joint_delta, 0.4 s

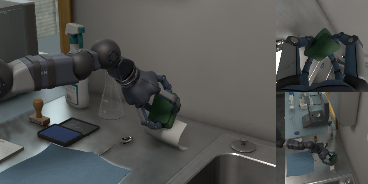R joints 24 4 96 -5 -56 70, 465 -182 1013, 66 -23 -72, -6 -96 26, 63, tips 0 -40 147, 46 0 147, 0 39 146, -47 1 147. Torso joints 590. Base. Camera -495 -768 1498, 76 53 -36, 57 -82 0

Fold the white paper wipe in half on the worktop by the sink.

R454517473601484427499t500501500i495500499m500500500r505500500 B500500500
